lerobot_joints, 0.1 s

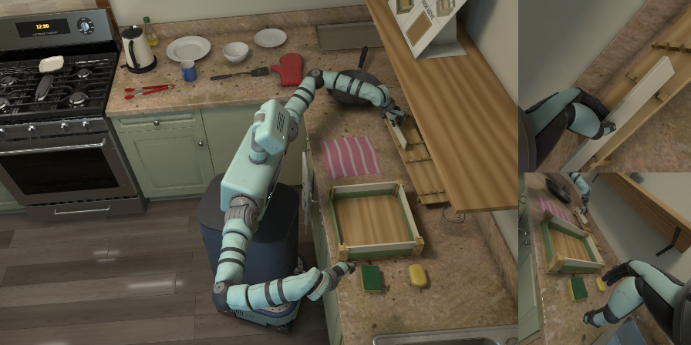R joints 32 94 3 99 155 -87 -11, 450 -352 1140, 12 19 -98, 51 83 22, 60, tips 12 3 104, 17 76 106, 4 76 105. L joints 44 101 -36 95 95 -67 63, 511 538 1007, 0 0 -100, -90 -44 0, 3, tips 13 -32 104, 17 -47 105, 4 -48 105. Torso joints 221. Base. Camera 508 -1023 2421, -27 60 -76, 94 34 -7
{"right_j1.pos": 32.3, "right_j2.pos": 94.0, "right_j3.pos": 2.7, "right_j4.pos": 98.6, "right_j5.pos": 154.5, "right_j6.pos": -87.2, "right_j7.pos": -11.5, "right_grip.pos": 74, "right_thumb_x.pos": 12.4, "right_thumb_y.pos": 3.4, "right_thumb_z.pos": 104.2, "right_index_x.pos": 17.4, "right_index_y.pos": 75.7, "right_index_z.pos": 105.6, "right_middle_x.pos": 3.6, "right_middle_y.pos": 75.9, "right_middle_z.pos": 105.0, "left_j1.pos": 43.5, "left_j2.pos": 101.2, "left_j3.pos": -36.5, "left_j4.pos": 94.6, "left_j5.pos": 95.2, "left_j6.pos": -67.4, "left_j7.pos": 63.0, "left_grip.pos": 4, "left_thumb_x.pos": 12.6, "left_thumb_y.pos": -31.5, "left_thumb_z.pos": 103.9, "left_index_x.pos": 17.4, "left_index_y.pos": -47.4, "left_index_z.pos": 104.6, "left_middle_x.pos": 3.8, "left_middle_y.pos": -47.6, "left_middle_z.pos": 105.3, "t1.pos": 221.1, "forward.pos": 0.0, "left.pos": 0.0, "turn_left.pos": 0.0}

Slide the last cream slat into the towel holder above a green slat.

{"right_j1.pos": 32.3, "right_j2.pos": 94.0, "right_j3.pos": 2.7, "right_j4.pos": 98.6, "right_j5.pos": 154.5, "right_j6.pos": -87.2, "right_j7.pos": -11.5, "right_grip.pos": 74, "right_thumb_x.pos": 12.4, "right_thumb_y.pos": 3.3, "right_thumb_z.pos": 104.2, "right_index_x.pos": 17.4, "right_index_y.pos": 75.9, "right_index_z.pos": 105.6, "right_middle_x.pos": 3.6, "right_middle_y.pos": 76.0, "right_middle_z.pos": 105.1, "left_j1.pos": 45.4, "left_j2.pos": 101.7, "left_j3.pos": -35.6, "left_j4.pos": 94.0, "left_j5.pos": 97.9, "left_j6.pos": -70.6, "left_j7.pos": 62.4, "left_grip.pos": 0, "left_thumb_x.pos": 13.6, "left_thumb_y.pos": -43.5, "left_thumb_z.pos": 99.8, "left_index_x.pos": 17.0, "left_index_y.pos": -40.6, "left_index_z.pos": 102.0, "left_middle_x.pos": 3.2, "left_middle_y.pos": -43.2, "left_middle_z.pos": 103.5, "t1.pos": 221.1, "forward.pos": 0.0, "left.pos": 0.1, "turn_left.pos": 0.0}
